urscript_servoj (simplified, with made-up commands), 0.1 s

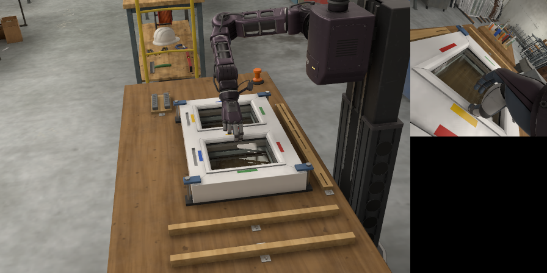R joints 86 21 -107 108 82 -37 -2, 389 94 929, 1 -1 -100, 0 100 -1, 31, tips 11 17 104, 20 61 105, 5 61 105, -8 34 55, -18 33 50. Torso joints 704. Base. Camera 595 1303 1675, -7 -85 -52, -99 12 -5
servoj([1.5036, 0.3672, -1.8715, 1.8767, 1.4266, -0.6503, -0.0427])
rq_move(158)
set_thumb([0.011, 0.017, 0.104])
set_index([0.020, 0.061, 0.105])
set_middle([0.005, 0.061, 0.105])
set_ring([-0.008, 0.034, 0.055])
set_little([-0.018, 0.033, 0.050])
set_torso([0.704])
set_base([0.000, 0.000, 0.0000])

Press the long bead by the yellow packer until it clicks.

servoj([1.5342, 0.4228, -1.8499, 1.9195, 1.4504, -0.6574, -0.0271])
rq_move(161)
set_thumb([0.014, 0.019, 0.105])
